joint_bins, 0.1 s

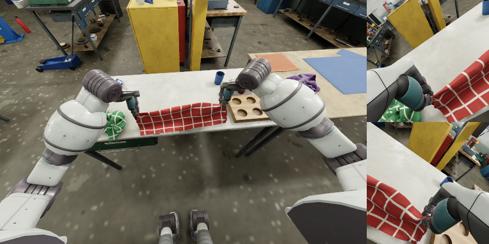R joints 49 51 -29 122 -138 89 -138, 622 -273 936, -14 -1 -99, 99 1 -14, 0, tips 23 46 153, 32 65 155, 6 61 154. L joints 45 38 -25 126 31 -101 41, 604 209 936, -14 0 -99, -99 -2 14, 0, tips 20 -48 153, 30 -63 155, 6 -60 154. Torso joints 492. Base. Camera 178 -7 1445, 55 -5 -83, -9 -100 0

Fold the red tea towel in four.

130 126 126 123 127 126 126 0 128 128 128 128 128 128 128 128 128 129 127 127 124 127 131 126 0 128 128 128 128 128 128 128 128 128 128 128 128 128
